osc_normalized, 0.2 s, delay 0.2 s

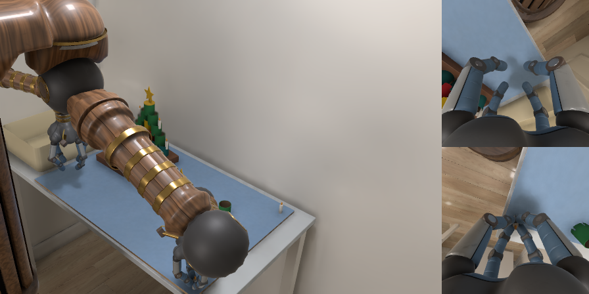R 306 -410 46, 0 0 -100, 91 -42 0, 10, tips 0 -14 179, 16 0 179, 0 15 179, -15 0 179. L 357 265 122, 0 0 -100, -99 -13 0, 56, tips 0 38 179, 38 0 179, 0 -38 179, -37 0 178. Base. Camera -380 -985 1021, 69 52 -50, 63 -77 7

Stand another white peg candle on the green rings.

[0.042, 0.107, 0.200, 0.002, 0.000, 0.042, 1.00, 0.000, 0.005, -0.007, 0.000, 0.000, 0.000, 0.000, 0.000, 0.000, 0.000, 0.000, 0.000, 0.000, 0.000, 0.000, 0.000, 0.000, 0.000, 0.43, 0.000, 0.000, 0.000, 0.000, 0.000, 0.000, 0.000, 0.000, 0.000, 0.000, 0.000, 0.000, 0.000, 0.000, 0.000]
